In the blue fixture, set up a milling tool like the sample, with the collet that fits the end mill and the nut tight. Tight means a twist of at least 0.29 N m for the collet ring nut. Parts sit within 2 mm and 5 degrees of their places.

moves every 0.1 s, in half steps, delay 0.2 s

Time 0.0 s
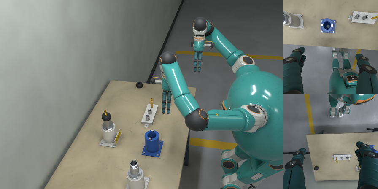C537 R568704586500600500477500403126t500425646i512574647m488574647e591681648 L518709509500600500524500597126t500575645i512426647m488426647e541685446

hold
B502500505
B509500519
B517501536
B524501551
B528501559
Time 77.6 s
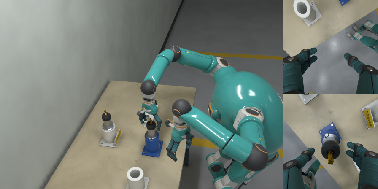C537 R495743506500600501426500567084t500449645i512550647m488550647e529678572 L525723440500600500577500564070t500544646i512457647m488457647e583690400

R500456500
R500430502
R506414512e522464504
R515412532e525454523
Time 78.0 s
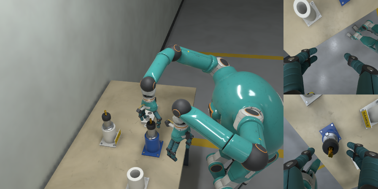C537 R495737506500600501426500567084t500449645i512550647m488550647e530677572 L525723440500600500577500564070t500544646i512457647m488457647e583690400

R525426551
R534450567
R531472565500500498500
R521484546
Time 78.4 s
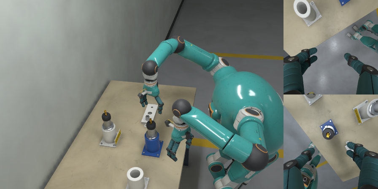C537 R500719514500600501426499567084t500449645i512550647m488550647e534668578 L525723440500600500577500564070t500544646i512457647m488457647e583690399

R511492524
hold
hold
R500500500
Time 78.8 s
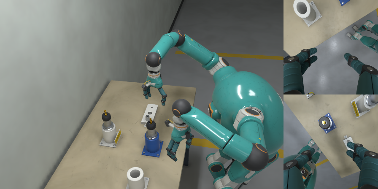C537 R504716523500600500426500567084t500449645i512550647m488550647e536664589 L525723440500600500577500564070t500544646i512457647m488457647e583690400

hold
hold
hold
hold
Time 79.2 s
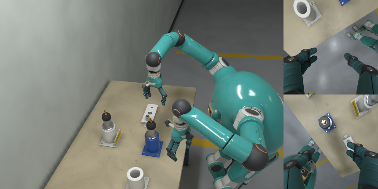C537 R504716523501600501426500567084t500449645i512550647m488550647e536664589 L525723440500600500577500564070t500544646i512457647m488457647e583690399

hold
hold
hold
hold
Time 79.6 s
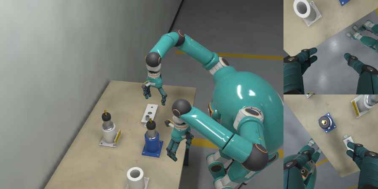C537 R504716523501600501426500567084t500449645i512550647m488550647e536664589 L525723440500600500577500564070t500544646i512457647m488457647e583690399

done
